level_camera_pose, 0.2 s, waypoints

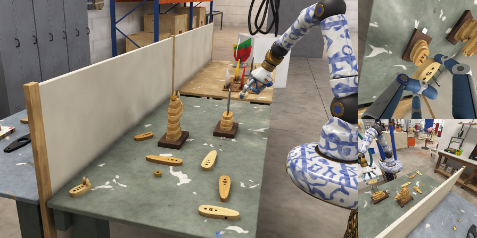R 333 432 1499, -43 89 13, -85 -45 28, 70, tips 0 28 103, 45 22 149, -45 22 149. Base. Camera 627, 1 35 94, 100 -3 0
R583608625457589513415455528070t500500500i500500500m500500500 B500500500

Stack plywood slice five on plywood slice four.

R571595632456589513415454526055i483497499m517497499
